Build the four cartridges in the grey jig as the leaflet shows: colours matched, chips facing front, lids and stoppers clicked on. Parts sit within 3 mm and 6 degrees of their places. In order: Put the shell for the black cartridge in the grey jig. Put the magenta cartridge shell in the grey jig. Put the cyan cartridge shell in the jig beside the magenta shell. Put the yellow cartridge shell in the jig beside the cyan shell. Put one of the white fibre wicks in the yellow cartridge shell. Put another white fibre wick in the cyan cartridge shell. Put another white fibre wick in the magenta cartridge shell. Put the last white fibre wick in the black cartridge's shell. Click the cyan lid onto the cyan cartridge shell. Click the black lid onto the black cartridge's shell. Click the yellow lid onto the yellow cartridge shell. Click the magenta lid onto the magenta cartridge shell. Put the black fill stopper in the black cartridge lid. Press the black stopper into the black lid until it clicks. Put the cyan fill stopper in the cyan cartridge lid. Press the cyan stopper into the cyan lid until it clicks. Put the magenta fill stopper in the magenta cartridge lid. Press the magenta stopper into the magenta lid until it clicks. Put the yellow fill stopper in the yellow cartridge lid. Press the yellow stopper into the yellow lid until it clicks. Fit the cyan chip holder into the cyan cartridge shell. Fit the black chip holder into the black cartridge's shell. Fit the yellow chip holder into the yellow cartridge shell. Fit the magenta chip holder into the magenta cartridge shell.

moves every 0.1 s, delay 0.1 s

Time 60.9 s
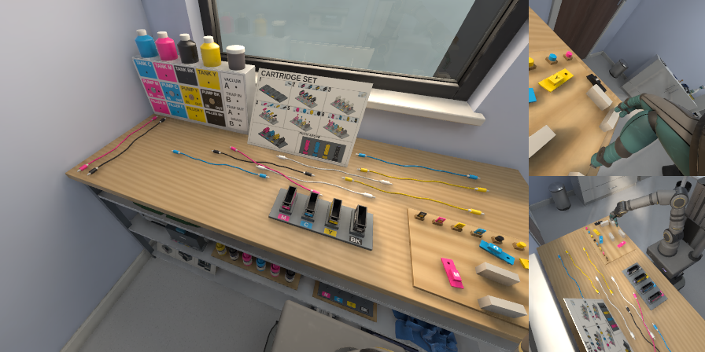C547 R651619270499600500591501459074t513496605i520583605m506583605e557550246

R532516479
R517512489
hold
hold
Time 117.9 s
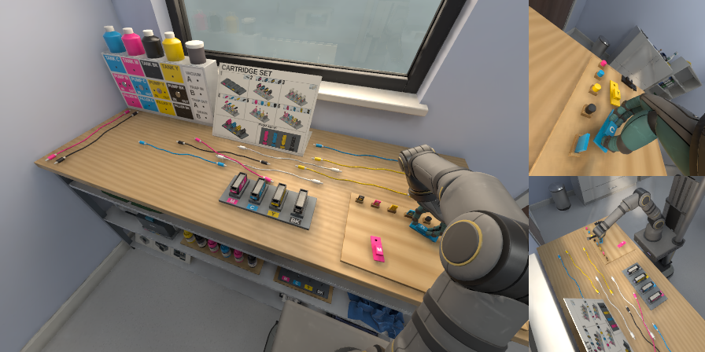C547 R618630322500600499568500427024t513521605i520557605m506557605e573558269

Rt500507499m500497499
Rt501515497i499496499m500493498
R500498500t502519495i499494498m500491497
R501490500
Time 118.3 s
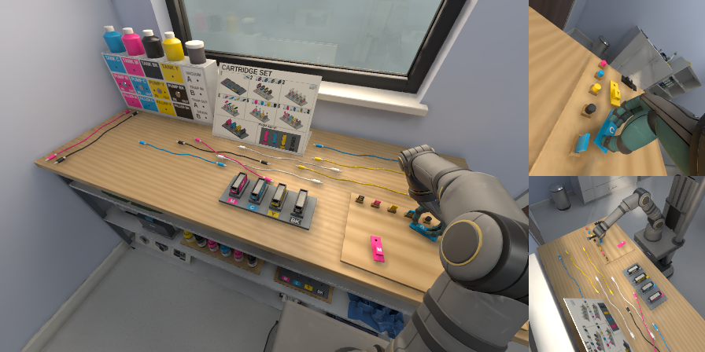C547 R618630322500600499568500427022t513521605i521556605m506556605e573558269

R499479500i499492498m499491497
R491464502500497500500
R480454506500493500500
R461456511500482500500
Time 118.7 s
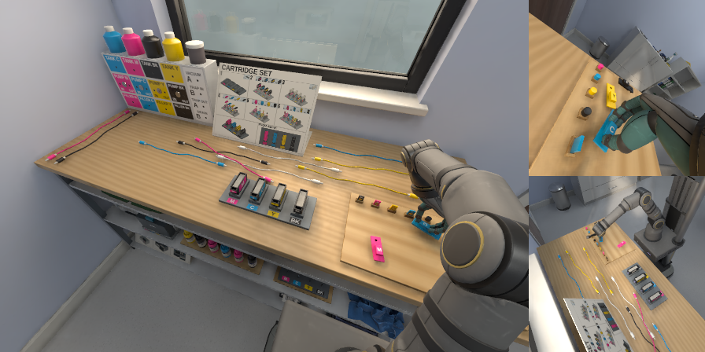C547 R617625322500600500568500427021t513523605i520556605m505556605e571557268

R444465515500472500500
R431477518500464500500
R425486519500460500500
R423493520500459500500
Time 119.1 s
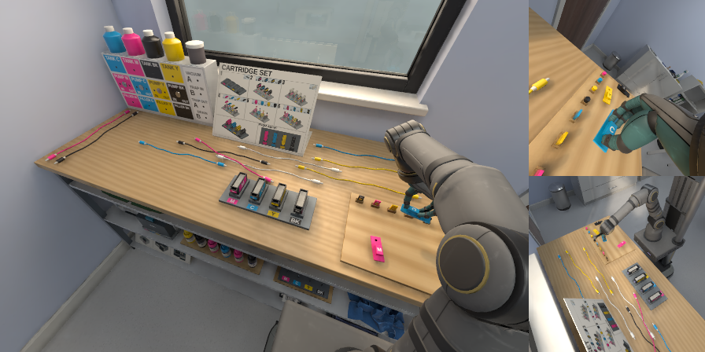C547 R602613326500600500584500446021t513523605i520556605m505556605e564552262

R422496520500458500500
R422499520500458500500
R422499520500457501500
R422500520500457501500
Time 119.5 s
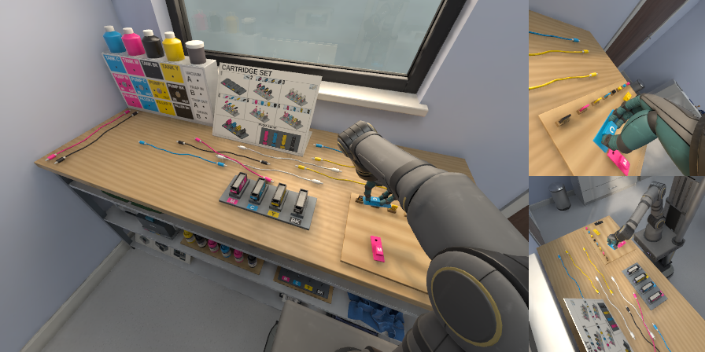C547 R577611333501600500599499489021t513523605i520556605m505556605e556550256

R422500520500457501500
R422500520500458501500
R422500520500458501500
R422500521500458501500t500517495
